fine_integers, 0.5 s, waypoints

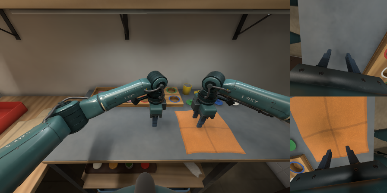R 463 -244 68, 0 -1 -100, -100 1 0, 45. L 470 -42 66, 0 0 -100, 100 1 0, 46. Base. Head 0 38. Camera 116 1 481, 79 0 -61, 0 -100 0
46332,-24354,6833,22086,-22200,95,4486,47046,-4199,6591,-22126,-22289,72,4634,0,0,0,-6,6620

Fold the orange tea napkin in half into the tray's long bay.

46339,-24414,6804,22089,-22205,85,4486,47053,-4259,6585,-22191,-22341,-48,4634,-89,-7986,-1,36,6623
